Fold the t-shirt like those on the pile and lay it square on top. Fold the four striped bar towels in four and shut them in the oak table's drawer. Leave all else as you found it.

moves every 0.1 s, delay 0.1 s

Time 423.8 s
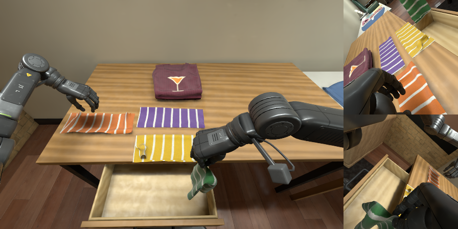C549 R527601288503600501400503500000t516537625i522550626m503552626r488547622l472549609e626560274 L411611354500600499400500500030t515476625i521431625m504430625r488430622l472428609e392575280 E500546

R501531492
R502531495
R502525497
R502520498
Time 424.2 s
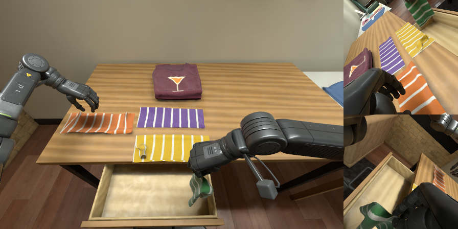C549 R527612285503600500400503500000t516537625i522550626m503552626r488547622l472549609e627566272 L411611354500600499400500500030t515476625i521431625m504430625r488430622l472428609e392575280 E500546

R507515498
R514513498
R519513499
R520516499
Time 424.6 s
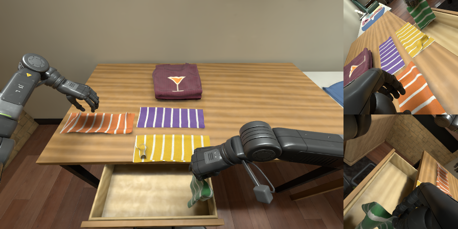C549 R530618285503600500400503500000t516537625i522550626m503552626r488547622l472549609e630567267 L411611354500600499400500500030t515476625i521431625m504430625r488430622l472428609e392575280 E500546

R517519499
R511520498
R503522498500500499500
R496522499500500498500
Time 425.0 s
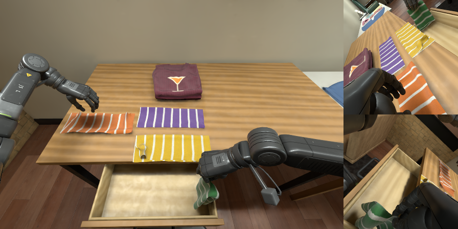C549 R536625285503600500400503500000t516537625i522550626m503552626r488547622l472549609e632568262 L411611354500600499400500500030t515476625i521431625m504430625r488430622l472428609e392575280 E500546

R489523499500500496500e485513523
R486522498500500495500
R484521499501500495500
R483520498501500496500
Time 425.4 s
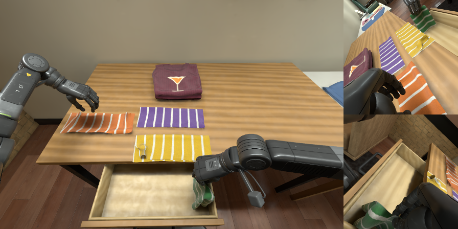C549 R532633285509600500400509500000t516537625i522550626m503552626r488547622l472549609e626574269 L411611354500600499400500500030t515476625i521431625m504430625r488430622l472428609e392575280 E500546

R482519498500500496500
R481518498500500495500
R481518499500500495500
R481518498500500495500
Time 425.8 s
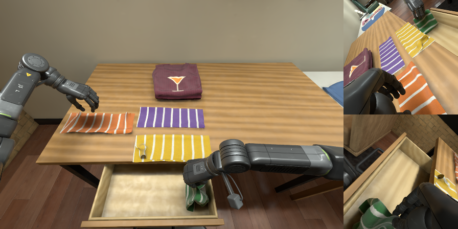C549 R524640285515599500401515500000t516537625i522550626m503552626r488547622l472549609e617581277 L411611354500600500400500500030t515476625i521431625m504430625r488430622l472428609e392575280 E500546

R482519498500500495500
R482519498501500495500
R482519499501500495500
R482519499500500495500
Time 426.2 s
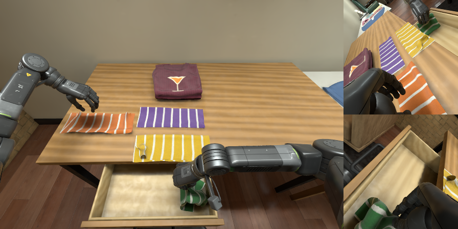C549 R517648285522598500402522500000t516537625i522550626m503552626r488547622l472549609e607588283 L411611354500600499400500500030t515476625i521431625m504430625r488430622l472428609e392575280 E500546

R483519498500500495500
R482518498500500495500
R482518499501500495500
R481518499500500495500
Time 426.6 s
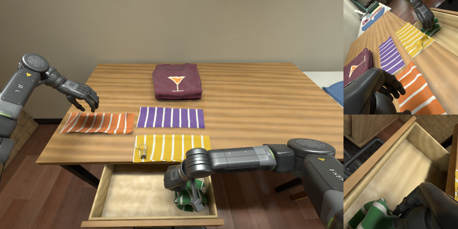C549 R510655285529596500404529500000t516537625i522550626m503552626r488547622l472549609e595593287 L411611354500600499400500500030t515476625i521431625m504430625r488430622l472428609e392575280 E500546

R482518498500500495500
R481516498500500495500
R482515499501499496500
R485513499501500497500e475502507
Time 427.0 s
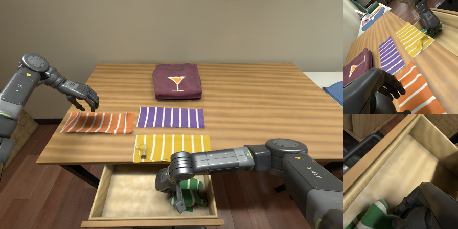C549 R502661285536593500407536500000t516537625i522550626m503552626r488547622l472549609e584597289 L411611354500600499400500500030t515476625i521431625m504430625r488430622l472428609e392575280 E500546

R489511498500500497500
R492507499500500498500
R496504499
hold
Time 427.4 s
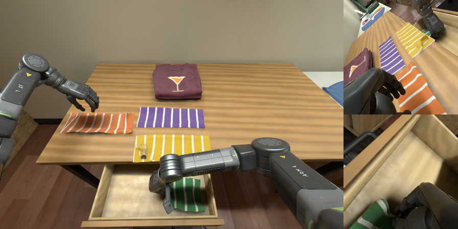C549 R498665285539592500408539500000t516537625i522550626m503552626r488547622l472549609e578598291 L412611354500600499400500500030t515476625i521431625m504430625r488430622l472428609e393575280 E500546

hold
hold
hold
L502501498t500502500i500498500m500499500r500498500l500498500
Rt502522490i498491496m501498497r499507501l498506501 L502503498t500507500i500493500m500493500r500493500l500493500
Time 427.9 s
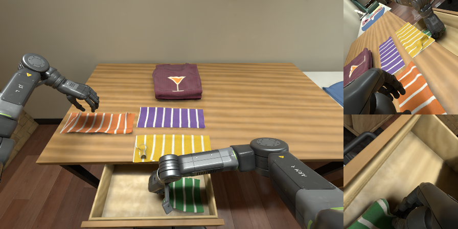C549 R498665285539592500408539500000t516537625i522550626m503552626r488547622l472549609e578598290 L412611354500600499400500500030t515476625i521431625m504430625r488430622l472428609e393575280 E500546

Rt500498498i499512501m501515500r499517502l497517502 L503505498t500512500i500489500m500489500r500489500l500489500
R501500499t499478500i500528501m501528501r498531500l500530500 L503507499t500510500
R501499499t499472501i500528499m501523500r500526499 L503507499
R501498499i499520499m500514499r501516499 L503507499i500498500
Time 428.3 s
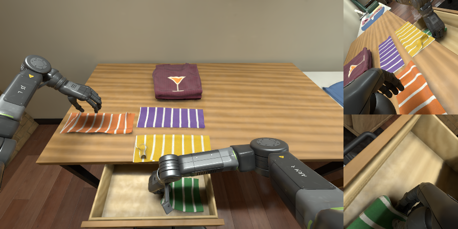C549 R498665285539592500408539500037t515522625i522573627m504575627r486574622l471575611e578598291 L412613355500600499400500500052t515487625i521420625m504420625r488419622l472417609e393575281 E500546

R501498499t500490500m500506499r502507499l502508499 L503507499
R501498499t500498500 L503507499
R501498499m500502500 L503507499
R500498498r500501500 L503507498
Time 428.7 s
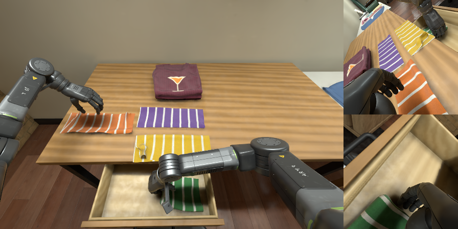C549 R498664285539592500408539500053t515512625i521580626m504581626r488581621l473583610e579598291 L413616355500600499400500500053t515487625i521419625m504419625r488419622l472417609e394576281 E500546

R499498498 L503507498
R498498499 L502507498
R497498499 L502507498
R496497499 L502507498
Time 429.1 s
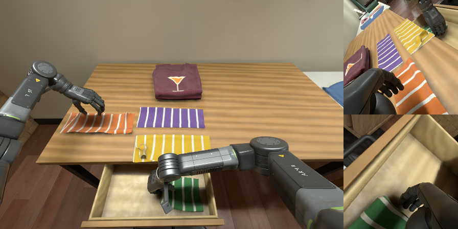C549 R497662285539592500408539500053t515512625i521580626m504581626r488581622l473583610e578598291 L413619356500600499400500500053t515487625i521419625m504419625r488419622l472417609e395577281 E500546

R495495499 L502507498501500500500
R495492499 L502506498
R496486498 L502506498
R497480498 L503507498
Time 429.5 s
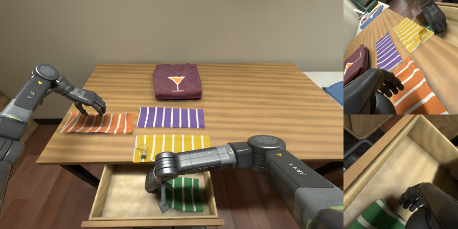C549 R495659285539592500408539500053t515512625i521580626m504581626r488581622l473583610e576597292 L413622356500600500400500500053t515487625i521419625m504419625r488419622l472417609e395578281 E500546

R498472499 L503507498
R499466499 L502507498
R501467499500500502500 L502507498
R504472499500500505500 L502507497
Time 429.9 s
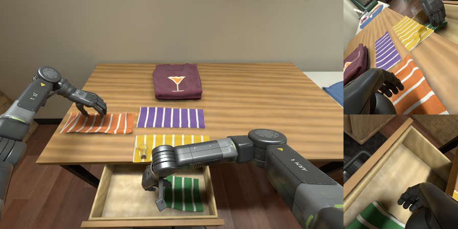C549 R494646285538593500407538500053t515512625i521580626m504581626r488581622l473583610e576592296 L413624356500600500400500500053t515487625i521419625m504419625r488419622l472417609e396579281 E500546

R507470501500500507500 L502507497
R508464502500500509500 L501507497
R509462503500500510500 L501507497
R510465505500500510500 L502506497
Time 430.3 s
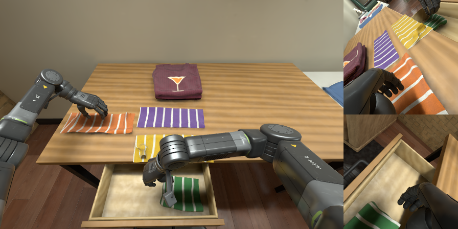C549 R496633286527596500404527500053t515512625i521580626m504581626r488581622l473583610e584587296 L413627356500600500400500500053t515487625i521419625m504419625r488419622l472417609e396580281 E500546

R511467511500500510500 L502506497
R513467518500500511500 L502507497
R514470525500500510500 L501507497
R515474530500500509500 L501507497
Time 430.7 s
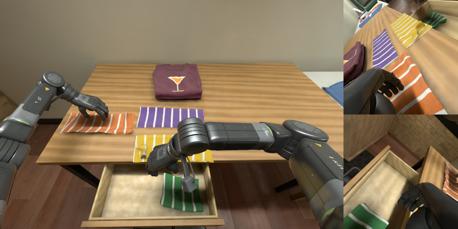C549 R500619293512599501401512500053t515512625i521580626m504581626r488581622l473583610e595581294 L413630356500600500400500500053t515487625i521419625m504419625r488419622l472417609e397581281 E500546

R514483533500500508500 L501506497
R514492533500500506500e515491495 L502506497
R513498535500500505500 L502504497
R511500535500500503500 L502504497
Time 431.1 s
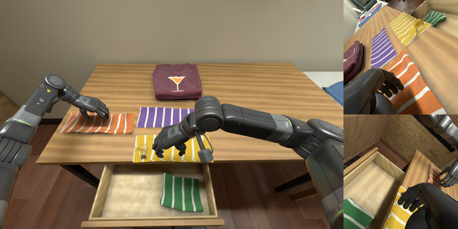C549 R505614307503600500400503500053t515512625i521580626m504581626r488581622l473583610e603578291 L413632356500600500400500500053t515487625i521419625m504419625r488419622l472417609e397582281 E500546

R510501533500500503500 L502507497
R509501530 L502511497
R507501523 L502512497
R504501516 L502511497
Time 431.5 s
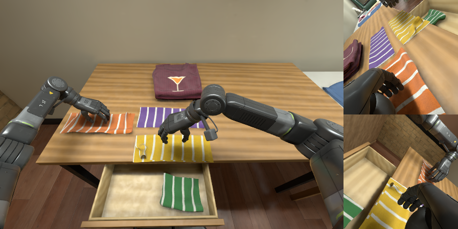C549 R508614319500600500400500500053t515512625i521580626m504581626r488581622l473583610e603577291 L413636356500600500400500500053t515487625i521419625m504419625r488419622l472417609e398583281 E500546

R502501508
hold
L501501496
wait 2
Lt501499499
